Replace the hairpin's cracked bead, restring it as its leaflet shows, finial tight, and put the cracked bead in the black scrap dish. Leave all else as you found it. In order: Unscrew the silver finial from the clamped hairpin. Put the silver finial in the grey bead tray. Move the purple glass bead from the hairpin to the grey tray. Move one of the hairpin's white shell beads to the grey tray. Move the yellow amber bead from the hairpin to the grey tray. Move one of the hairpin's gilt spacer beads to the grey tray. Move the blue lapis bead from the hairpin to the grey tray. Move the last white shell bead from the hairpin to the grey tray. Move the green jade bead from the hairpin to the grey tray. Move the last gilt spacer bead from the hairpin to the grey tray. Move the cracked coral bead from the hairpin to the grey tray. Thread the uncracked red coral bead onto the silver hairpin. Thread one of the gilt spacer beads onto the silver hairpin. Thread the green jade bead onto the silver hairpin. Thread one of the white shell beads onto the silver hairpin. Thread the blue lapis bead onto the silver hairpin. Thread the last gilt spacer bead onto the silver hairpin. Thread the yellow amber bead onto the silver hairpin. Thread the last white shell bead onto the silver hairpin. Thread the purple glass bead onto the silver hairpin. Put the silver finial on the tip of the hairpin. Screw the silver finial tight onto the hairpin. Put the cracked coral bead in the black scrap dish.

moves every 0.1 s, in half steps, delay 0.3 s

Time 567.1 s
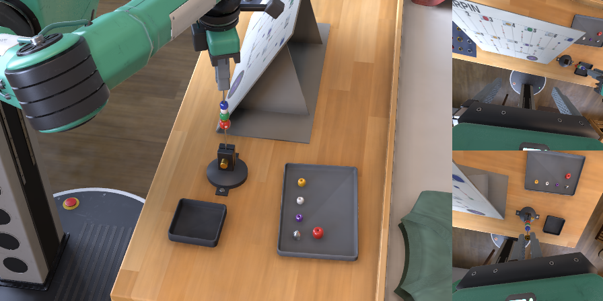C544 R492705506500600500519500402012e445638426 L494674567500600500485500401110e497639658

R559554458e519532494
R562576455e523542493
R559580455
R556580458
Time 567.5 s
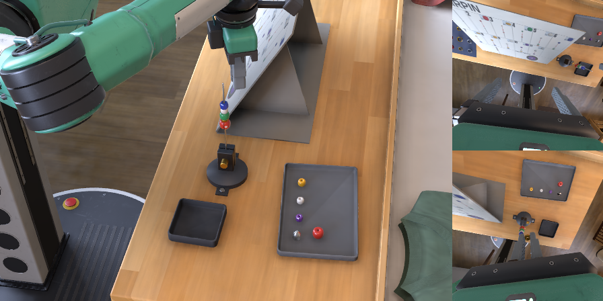C544 R502707499499600500519500402012e446641425 L494674567500600500485500401110e497639658

R556580458
R559580458
R559580458e531538508
R557580459
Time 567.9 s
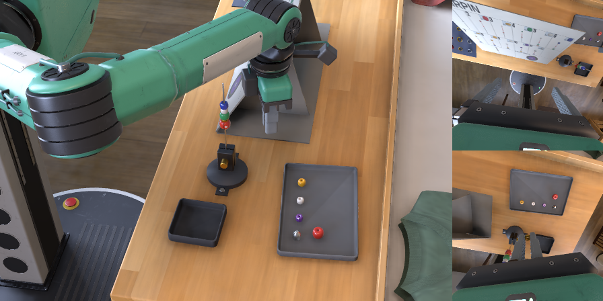C544 R515724489499600500519500402012e451650424 L494674567500600500485500401110e497639657

R554580462
R541580468499500498500
R527574479
R512556492
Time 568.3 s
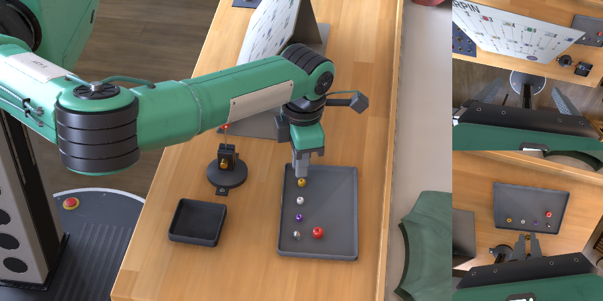C544 R528742481499600500519501402012e457659425 L494674567500600500485500401110e497639657

R504536499
R498516501
R498504501
hold
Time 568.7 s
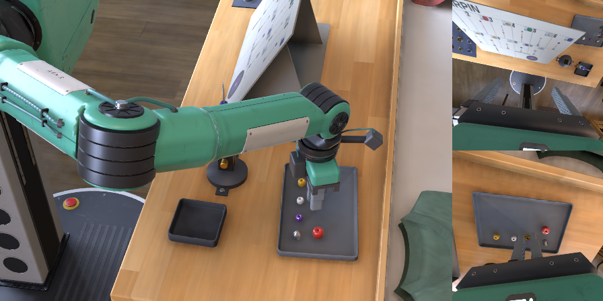C544 R532755478500600500519500402012e461666426 L494674567500600500485500401110e497639657

hold
R498508501
R498518501
R497524500
R500524500
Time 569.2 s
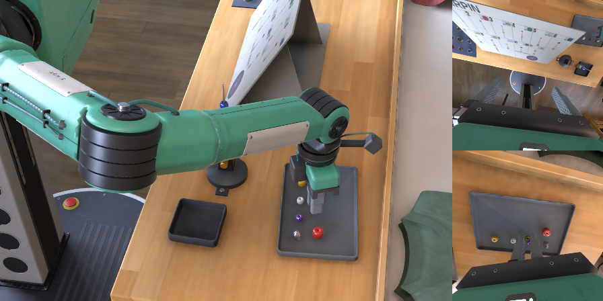C544 R532756478500600500519500402012e461667426 L494674567500600500485500401110e497639657

R498520501
R498512501
R498504501
hold
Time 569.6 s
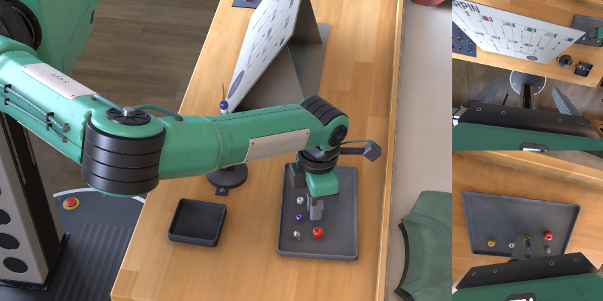C544 R532761478500600500519500402012e462669427 L494674567500600500485500401110e497639657

hold
hold
hold
R498498501499500498519
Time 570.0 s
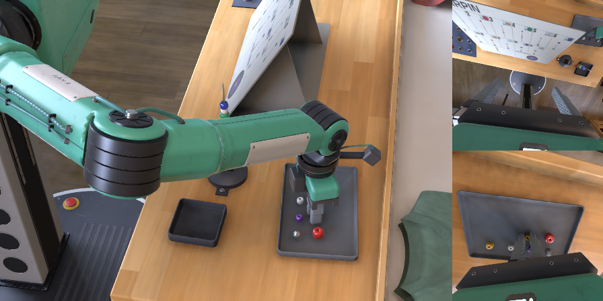C544 R532762478500600500519500402012e462670427 L494674567500600500485500401110e497639657

hold
R497498503500500500500
hold
R498496501
R498490501e504494505
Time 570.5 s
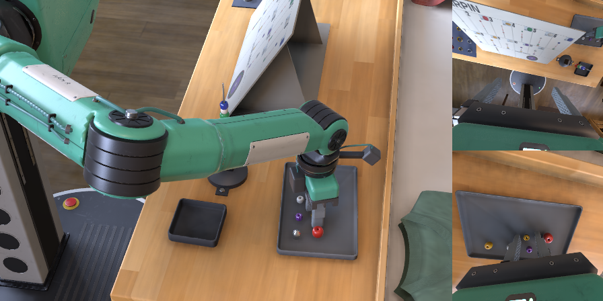C544 R532762478500600500519500402030e462670427 L494674567500600500485500401110e497639657

R498484501e500486503
R498474501
R497464503
R490444506
R480428514
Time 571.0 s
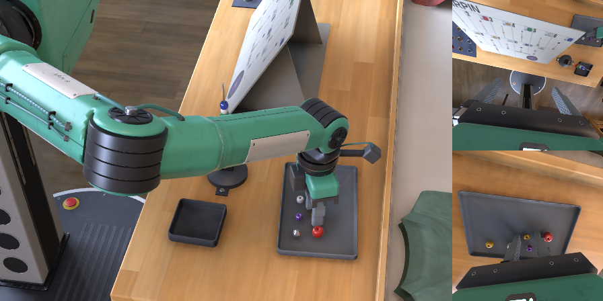C544 R532760478500600500519500402031e462667427 L494674567500600500485500401110e497639657

R465418524
R455414533
R449412539
R447412537e477456498
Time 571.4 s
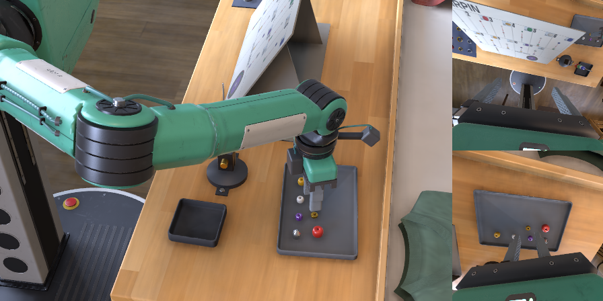C544 R529748479500600500519500402031e458661425 L494674567500600500485500401110e497639658

R449412539e477454501
R449412539e479456503
R447412540e480458504
R447412540e480460504
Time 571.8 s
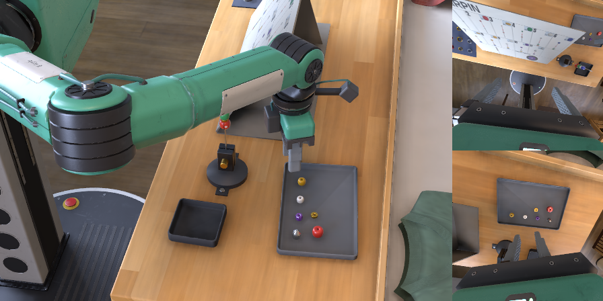C544 R519729487501600500519499402031e452651424 L494674567500600500485500401110e497639658

R443416541e481462506
R440422544501500502500e482462507
R435438547e485464510
R435460547
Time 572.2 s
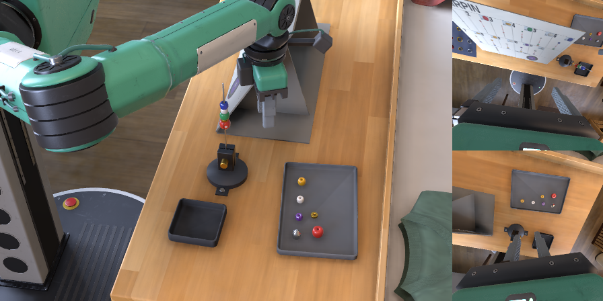C544 R508711495501600499519499402031e447642425 L494674567500600500485500401110e497639657

R450494537
R468522524
R486542512
R495550504
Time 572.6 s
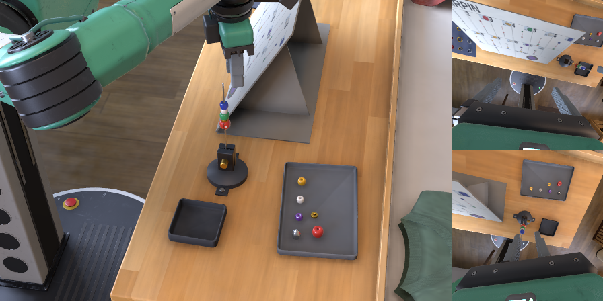C544 R494700504500600500519500402031e444636426 L494674567500600500485500401110e497639657

R497552500
R497550500
R498546501e514514501
R498540501
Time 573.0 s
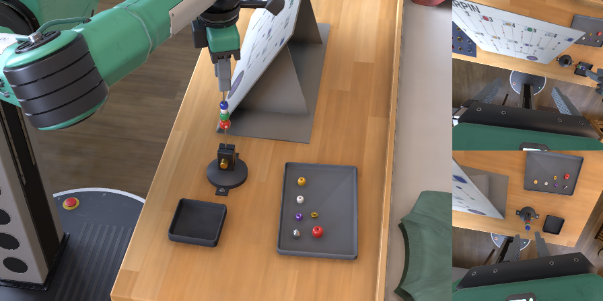C544 R492709506500600500519500402031e447640426 L494674567500600500485500401110e497639657

R498528501
R498518501
R498508501
hold
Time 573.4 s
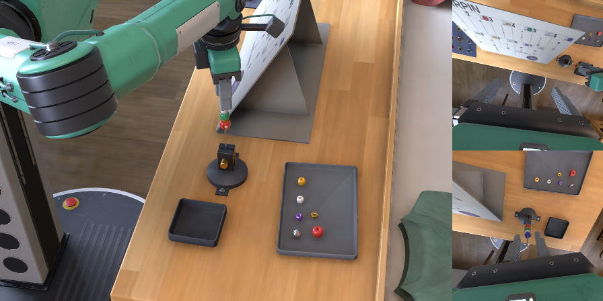C544 R492719506500600500519500402031e449643426 L494674567500600500485500401110e497639657

hold
R497498500500500500480
hold
R498498501
